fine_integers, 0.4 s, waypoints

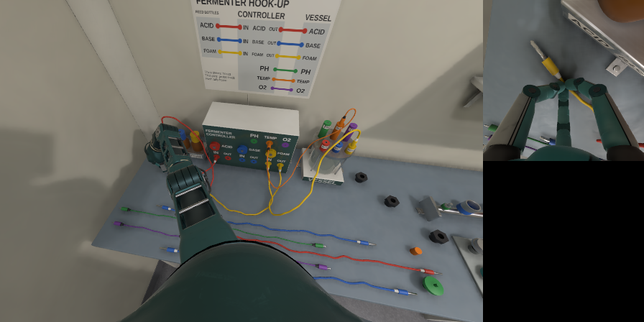R 595 338 16, 1 5 -100, -15 -99 -5, 0, tips 0 -6 151, 10 6 152, -5 3 152. Base. Camera 104 -2 695, 61 -1 -79, -1 -100 0
59475,33844,1583,-30797,2314,-128,0,0,-576,15114,1030,595,15246,-524,303,15242,0,0,0

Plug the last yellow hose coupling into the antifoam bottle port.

59475,33844,5983,-30726,2240,-205,2114,0,1284,13874,-1740,-1030,13133,2090,-1205,13135,5,0,4
